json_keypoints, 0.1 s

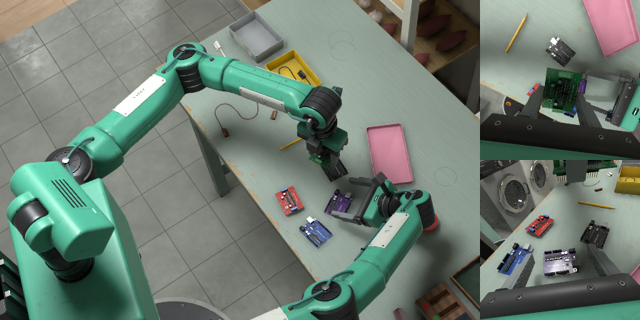R 654 92 52, -54 69 -49, 77 64 5, 90. L 633 172 154, -1 1 -100, 55 -83 -1, 52. Camera 329 -616 1595, 7 51 -86, 93 -35 -14
{"right": {"points": [718.1, 9.3, 110.7, 611.4, 56.4, 48.8, 696.0, 126.6, 54.4]}, "left": {"points": [633.7, 170.8, 273.6, 652.8, 141.6, 153.3, 613.3, 201.5, 153.9]}}

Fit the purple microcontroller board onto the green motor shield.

{"right": {"points": [715.4, 11.4, 98.3, 608.7, 57.9, 35.9, 693.3, 128.3, 40.9]}, "left": {"points": [633.8, 170.9, 273.6, 650.2, 145.8, 153.3, 616.1, 197.5, 153.8]}}
